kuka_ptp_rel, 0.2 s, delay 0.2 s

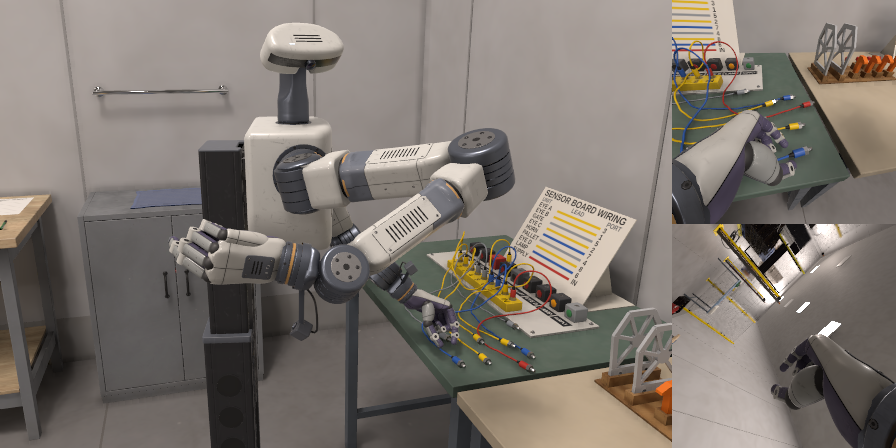R joints 104 26 103 125 -48 47 -135, -99 -525 453, -76 60 25, -60 -79 8, 12, tips 15 28 125, 15 66 125, 6 44 74, -10 40 66, -22 39 59. L joints 23 18 -77 112 -19 -74 116, 405 -90 48, 21 -58 -79, -94 -34 0, 12, tips 15 -28 124, 15 -66 125, 7 -43 75, -10 -40 66, -21 -39 60. Torso joints 815. Base. Camera 58 -1311 710, 6 96 -29, 100 -7 0

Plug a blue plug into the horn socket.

R: PTP_REL {A1 0.00, A2 -0.06, A3 -0.06, A4 0.16, A5 -0.04, A6 -0.12, A7 0.07}
R: GRIP(12.4)
L: PTP_REL {A1 0.06, A2 -1.69, A3 0.17, A4 -3.43, A5 -0.52, A6 1.60, A7 0.62}
